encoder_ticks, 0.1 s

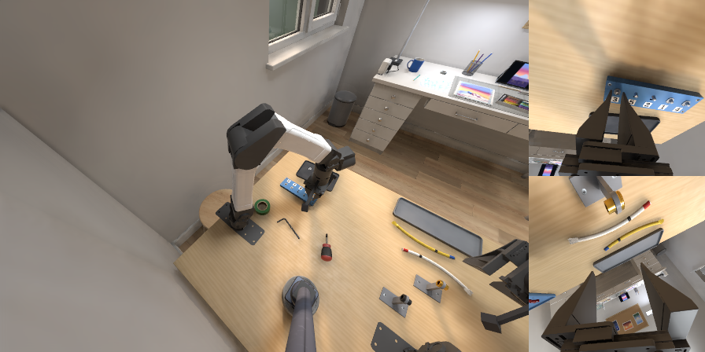R joints -20 -25 129 42 67 -4, 319 -328 123, 61 19 -77, 6 95 29, 75. L joints 32 7 118 44 97 31, 309 140 26, 22 0 -98, 0 100 0, 17. Camera -101 48 639, 48 39 -78, 63 -78 0
1816,1768,3520,2527,2808,2002,75,2415,2128,3393,2548,3150,2406,17

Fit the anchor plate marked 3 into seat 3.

1816,1768,3520,2527,2808,2002,75,2417,2116,3382,2569,3155,2407,40
